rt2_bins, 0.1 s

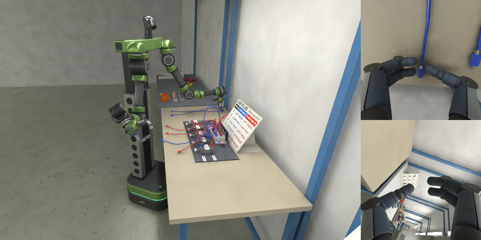R 403 -611 282, 97 18 -16, 8 42 91, 24, tips 0 -21 130, 12 20 130, -12 20 131. L 509 577 22, 6 0 -100, -49 87 -3, 15, tips 0 16 128, 12 -16 130, -12 -16 130. Base. Camera 961 -1466 804, -37 83 -40, 91 41 0

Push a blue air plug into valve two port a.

0 128 128 128 128 128 128 206 128 128 128 128 128 128 128 128 128 128 128 124 128 128 128 232 128 126 128 128 130 128 128 130 128 128 128 128
